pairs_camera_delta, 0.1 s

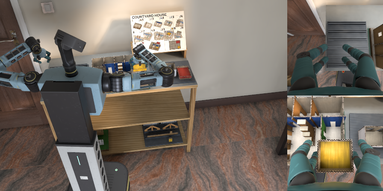R -32 -223 2005, -3 29 96, 99 -11 6, 112, tips 19 -64 131, 19 64 131, -19 53 134, -19 -54 134. L -683 -249 1942, -2 30 95, 99 -10 5, 35, tips 19 26 131, 19 -26 131, -19 -26 131, -19 26 131. Base. Camera 1307, -4 -76 -65

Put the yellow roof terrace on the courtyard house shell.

R: position x=+1 y=+0 z=+0 grip=-1 thumb thumb_x=+0 thumb_y=+1 thumb_z=+0 index index_x=+0 index_y=+0 index_z=+0 middle middle_x=+0 middle_y=-8 middle_z=+2 ring ring_x=+0 ring_y=+8 ring_z=+2 | L: position x=+1 y=+0 z=+0 grip=+1 thumb thumb_x=+0 thumb_y=+1 thumb_z=+0 index index_x=+0 index_y=+0 index_z=+0 middle middle_x=+0 middle_y=+0 middle_z=+0 ring ring_x=+0 ring_y=+0 ring_z=+0 | base forward=+0 left=+0 turn_left=+0.0
